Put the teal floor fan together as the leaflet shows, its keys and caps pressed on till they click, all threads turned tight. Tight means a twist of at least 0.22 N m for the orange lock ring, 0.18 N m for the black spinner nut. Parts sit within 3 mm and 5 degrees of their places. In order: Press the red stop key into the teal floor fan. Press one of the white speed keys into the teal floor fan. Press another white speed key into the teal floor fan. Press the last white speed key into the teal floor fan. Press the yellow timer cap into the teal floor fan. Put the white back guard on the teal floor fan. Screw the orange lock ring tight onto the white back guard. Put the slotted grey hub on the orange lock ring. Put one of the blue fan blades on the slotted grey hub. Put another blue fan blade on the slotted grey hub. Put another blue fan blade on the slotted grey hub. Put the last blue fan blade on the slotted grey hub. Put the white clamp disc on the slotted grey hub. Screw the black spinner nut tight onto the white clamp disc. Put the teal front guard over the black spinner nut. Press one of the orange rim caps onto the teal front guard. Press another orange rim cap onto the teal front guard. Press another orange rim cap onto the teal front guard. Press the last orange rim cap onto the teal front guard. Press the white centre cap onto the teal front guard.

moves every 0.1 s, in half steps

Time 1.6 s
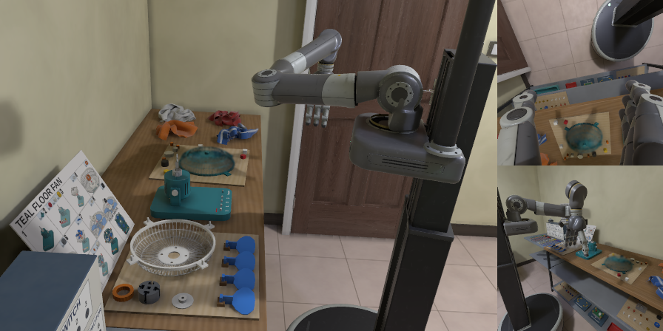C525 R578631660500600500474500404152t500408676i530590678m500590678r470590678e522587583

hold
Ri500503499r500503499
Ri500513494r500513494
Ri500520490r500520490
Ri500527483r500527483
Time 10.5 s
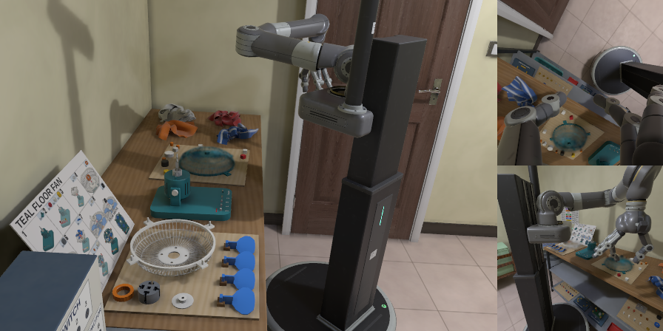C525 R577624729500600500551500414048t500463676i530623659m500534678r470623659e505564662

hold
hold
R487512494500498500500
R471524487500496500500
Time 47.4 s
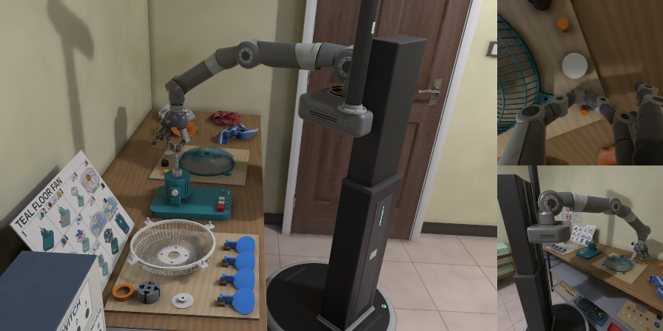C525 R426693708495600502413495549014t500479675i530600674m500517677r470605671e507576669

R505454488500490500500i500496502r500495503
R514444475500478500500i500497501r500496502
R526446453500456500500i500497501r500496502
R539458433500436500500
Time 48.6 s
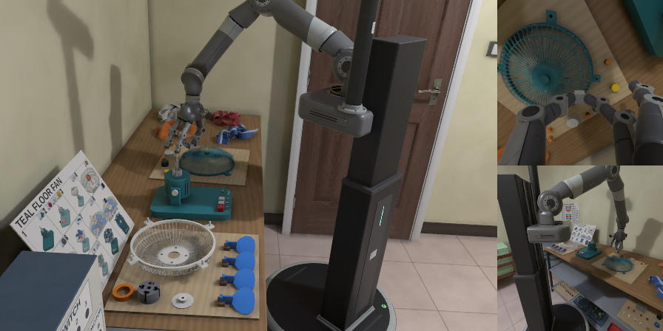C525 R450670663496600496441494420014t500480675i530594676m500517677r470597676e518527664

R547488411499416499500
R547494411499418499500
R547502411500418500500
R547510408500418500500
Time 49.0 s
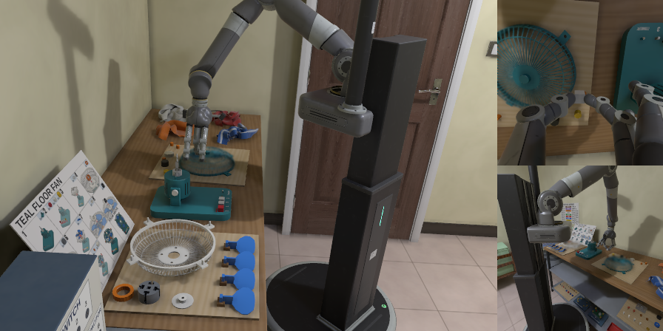C525 R461669643499600494502494400014t500480675i530594676m500517677r470597676e520521661

R547514408500418497500
R547516411501418499500
R549518409500420500500
R549518409499420499500
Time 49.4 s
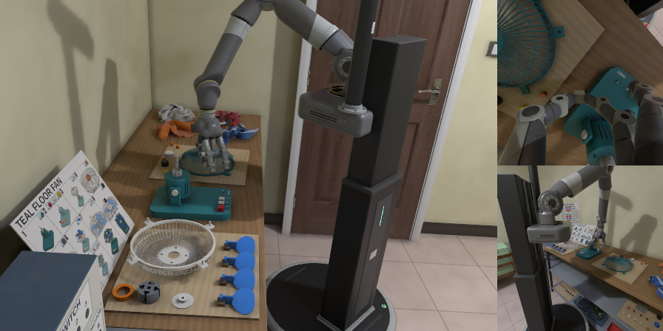C525 R472672623503600496561495421014t500480675i530594676m500517677r470597676e517522655

R547518408499420499500
R549518409500420500500
R545514417500426500500
R537512428500438500500
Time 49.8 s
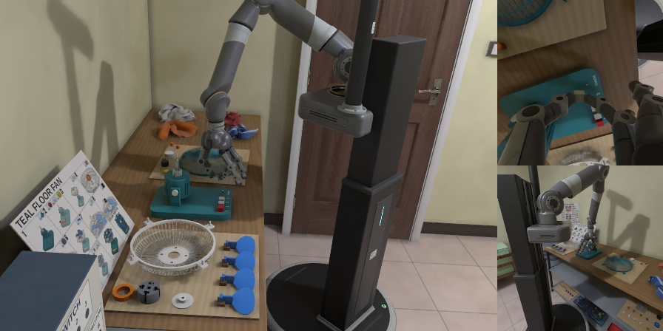C525 R482676603505600499596495471014t500480675i530594676m500517677r470597676e513524645

R528510447500454500500
R522508463500468500500
R510504480499482499500
R504500493
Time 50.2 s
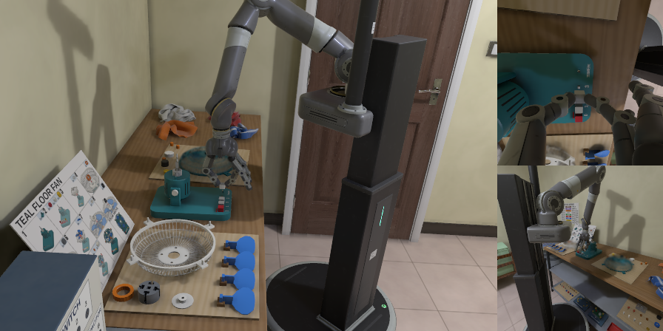C525 R487678594506600500600494498014t500480675i530594676m500517677r470597676e511525639

R500500500500498500500
hold
hold
R500512503
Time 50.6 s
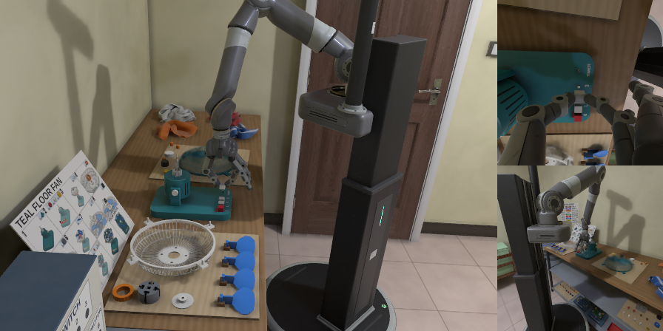C525 R487678594506600500600494499014t500480675i530594676m500517677r470597676e511525639

R500530506
R500534503
R500528500
R500522500
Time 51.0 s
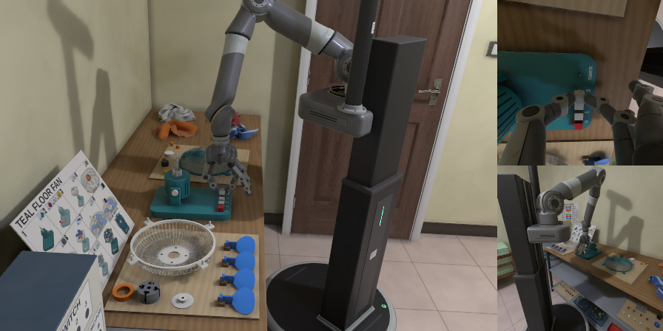C525 R487684594506600500600494499014t500480675i530594676m500517677r470597676e509530637

R501516501
R500512500
R500512500
R500512500
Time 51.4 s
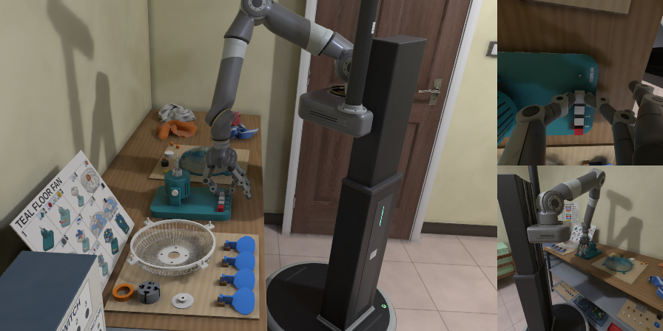C525 R487688594506600500600494499014t500480675i530594676m500517677r470597676e507533636

R500510500
R500510500
R500510500
R500510500
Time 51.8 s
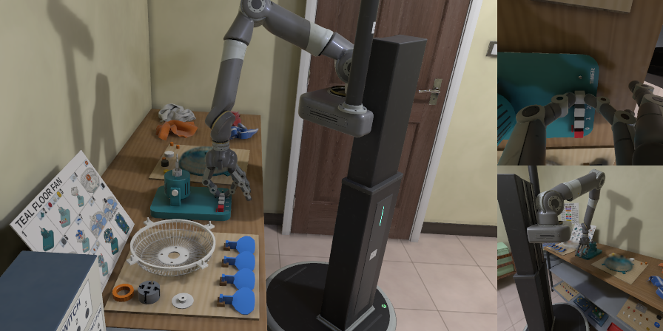C525 R487689595506600500600494499014t500480675i530594676m500517677r470597676e507534636

R500510500
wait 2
R500508500t500508497m500486495r500499500
R500504500t500502499m500496499r500499500
R500488500t500499500m500501500r500501500
R497470503t500498500m500502500r500501500
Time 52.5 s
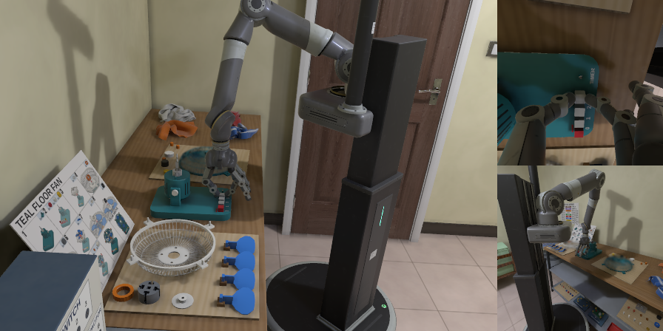C525 R487688595506600500600494499016t500479675i530594676m500519678r470597676e507533636

R485448514500504500500t500497500m500503500
R469436529500506500500t500491500i500509496m500508500r500507496
R446438548500510500500t500483501i500519490m500516501r500515491
R426446565500512500500i500520488m500515501r500516490
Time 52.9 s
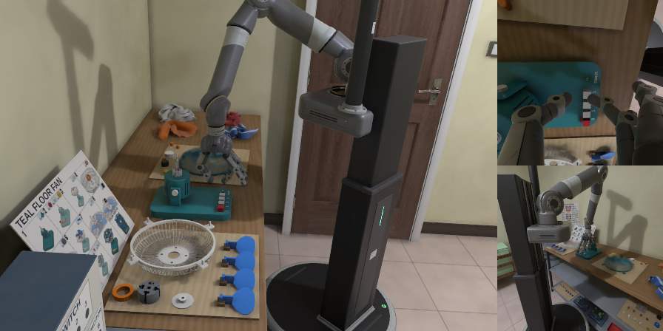C525 R482677599505600500600495495026t500474675i530599674m500524677r470601674e512525644

R415458574499514499500i500516489r500516489
R411470576499514499500t500494500i500513490m500505500r500513490
R411484576500514500500i500509493r500510492
R409496577500516503500
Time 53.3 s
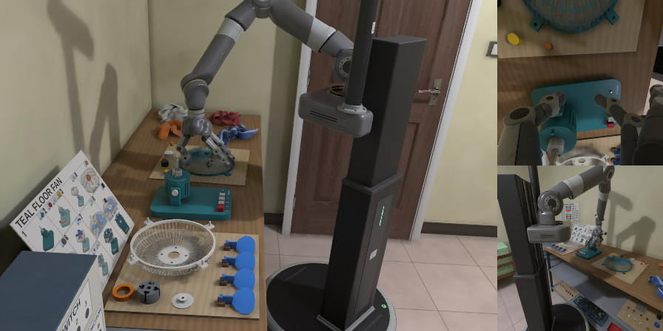C525 R461668617506600499598494484053t500461676i530622659m500537678r470622660e514528656

R411510579500516503500i500502498
R412522577501514501500i500501499r500501499
R415534574501514501500i500501499r500501499
R419544570500514503500
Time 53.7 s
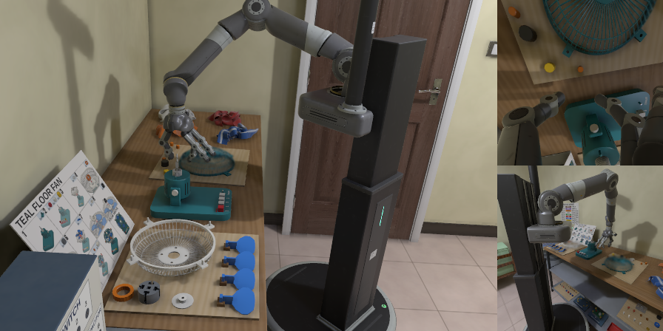C525 R441673634505600498596494472054t500460676i530624658m500537678r470624657e510541661

R430548561500512503500
R445544550502510504500
R459534533502508504500
R473522521503506503500
